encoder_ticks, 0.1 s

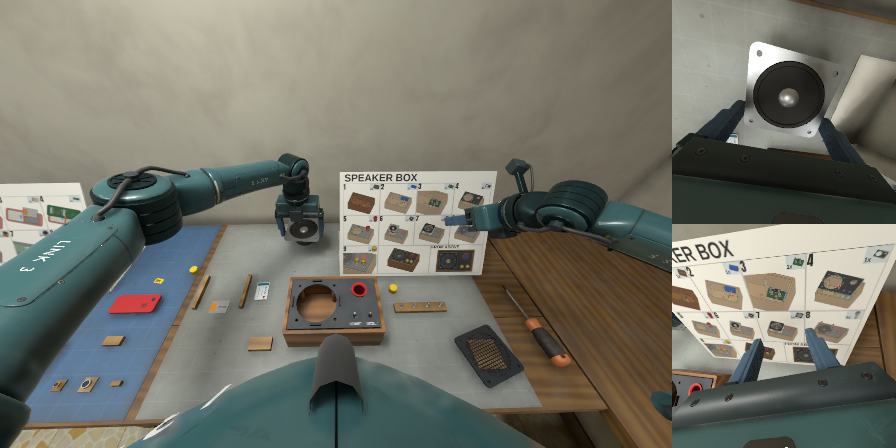R joints 57 76 -63 120 -122 50 36, 509 -298 216, 68 20 -71, 26 -96 -2, 58. L joints 83 11 -101 50 -85 77 37, 588 102 92, -3 -1 -100, -3 -100 1, 104. Torso joints 439. Base. Head 0 43. Camera 113 0 570, 73 0 -68, 0 -100 0
2700,2914,1332,3413,655,2620,2457,58,2996,2178,894,2617,1077,2927,2464,104,439,0,0,2048,2049,2538

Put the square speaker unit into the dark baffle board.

2700,2915,1332,3414,655,2620,2457,58,3058,2246,905,2780,1083,2969,2500,94,439,0,0,2048,2049,2537
